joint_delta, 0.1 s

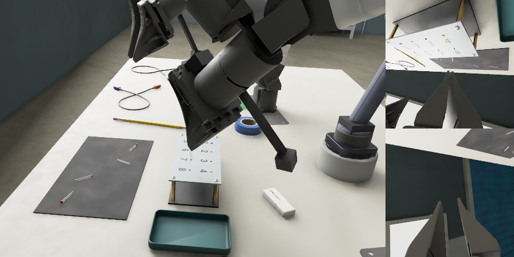R joints 12 -25 131 17 84 -10, 391 -221 160, 78 27 -56, -38 92 -9, 24. L joints 40 -12 129 21 81 -4, 305 62 97, 41 -55 -73, 76 65 -6, 3. Camera 389 525 350, -15 -89 -43, -99 15 5

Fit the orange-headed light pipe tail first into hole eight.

L500500506495500496497
